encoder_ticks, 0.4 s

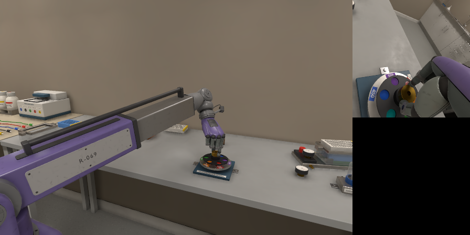R joints 20 98 248 -35 -113 108, 652 -337 71, 0 0 -100, -75 -66 0, 8, tips 16 26 122, 16 67 123, 7 32 71, -8 28 65, -17 31 56. Torso joints 516. Base. Camera -132 -501 431, 88 38 -27, 40 -92 0
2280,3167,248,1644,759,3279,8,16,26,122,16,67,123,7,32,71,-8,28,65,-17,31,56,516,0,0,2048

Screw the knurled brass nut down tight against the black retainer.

2276,3168,238,1636,799,3217,9,15,26,122,16,68,123,7,32,71,-8,28,66,-16,31,57,516,0,0,2048
